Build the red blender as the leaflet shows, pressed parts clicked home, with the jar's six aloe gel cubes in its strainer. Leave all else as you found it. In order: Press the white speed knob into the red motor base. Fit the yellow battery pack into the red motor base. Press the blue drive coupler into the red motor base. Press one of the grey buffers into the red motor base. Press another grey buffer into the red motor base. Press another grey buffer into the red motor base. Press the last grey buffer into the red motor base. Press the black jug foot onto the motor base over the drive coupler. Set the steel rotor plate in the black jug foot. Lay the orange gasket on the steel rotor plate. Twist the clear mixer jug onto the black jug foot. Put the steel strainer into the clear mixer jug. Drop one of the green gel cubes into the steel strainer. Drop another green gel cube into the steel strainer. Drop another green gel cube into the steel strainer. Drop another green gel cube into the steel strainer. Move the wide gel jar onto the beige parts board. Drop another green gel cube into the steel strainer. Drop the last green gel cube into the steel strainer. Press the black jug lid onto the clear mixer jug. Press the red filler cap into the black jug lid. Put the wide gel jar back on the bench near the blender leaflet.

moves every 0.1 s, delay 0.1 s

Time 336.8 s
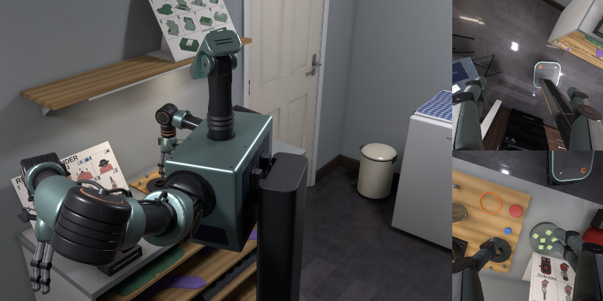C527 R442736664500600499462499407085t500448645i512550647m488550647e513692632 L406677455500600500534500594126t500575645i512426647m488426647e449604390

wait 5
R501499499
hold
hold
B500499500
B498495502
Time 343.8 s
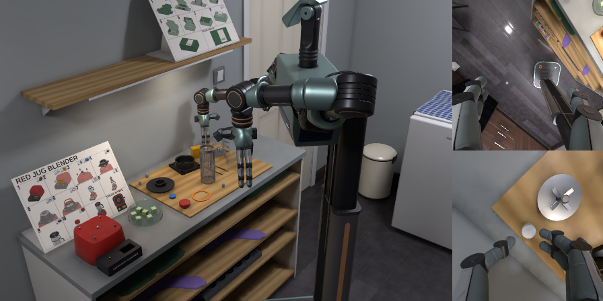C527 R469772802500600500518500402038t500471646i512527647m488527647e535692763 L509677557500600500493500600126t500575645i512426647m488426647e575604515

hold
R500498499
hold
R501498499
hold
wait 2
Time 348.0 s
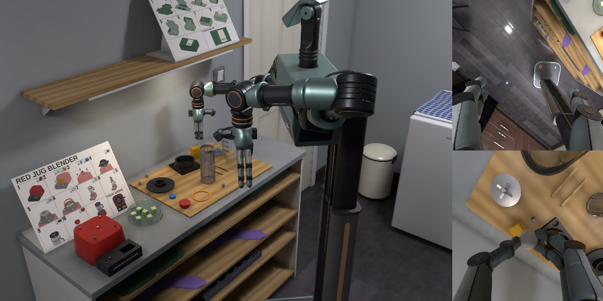C527 R464753772500600501499501400018t500482644i512519647m488516646e543690767 L509677556500600500493500600126t500575645i512426647m488426647e575604515

R491507446500511500500t500526487i500475489m500480491
R491509450499509501500
R493510456499508500500
R495509468500506500500
R497507478500504500500
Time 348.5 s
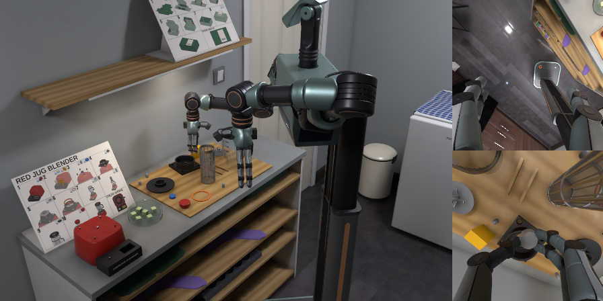C527 R460757746500600500481500402019t500482644i512519647m488516646e539706752 L509677556500600500493500600126t500575645i512426647m488426647e575604515

R499503489
R500501497499501500500
R501499501
hold
hold
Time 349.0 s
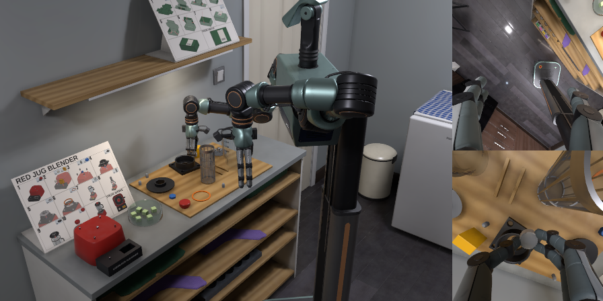C527 R459759742500600500478500402019t500482644i512519647m488516646e538709746 L509677556500600500493500600126t500575645i512426647m488426647e575604515

hold
R501500500
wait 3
B502502501
B506509506
R501499500 B513519512
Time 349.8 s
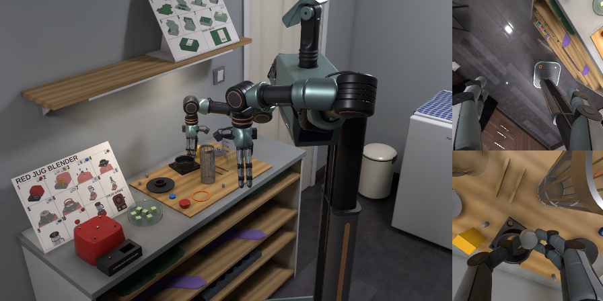C527 R458759742500600499479499402019t500482644i512519647m488516646e536709744 L509677556500600500492500600126t500575645i512426647m488426647e575604513

R500499497501500500500 B520530519
B526539525
Rt500526488 B530546529
R499498496 B534551532
B536556535
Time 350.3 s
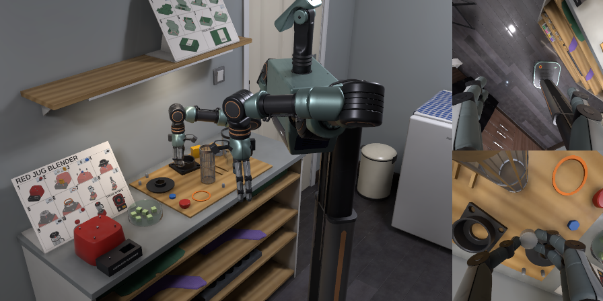C527 R443759716500600500486500401019t500482644i512519647m488516646e521709725 L506677534500600500485500599126t500575645i512426647m488426647e575605497

B536555535
B535555535
B534552534
B531547530
B527541526
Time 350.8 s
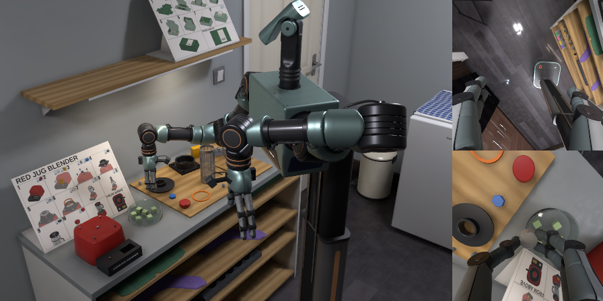C527 R419759666500600500499500400019t500481645i512519647m488516646e495709686 L505677494500600500473500596126t500575645i512426647m488426647e579604467

B521533521
B515523515
B509512509
hold
hold
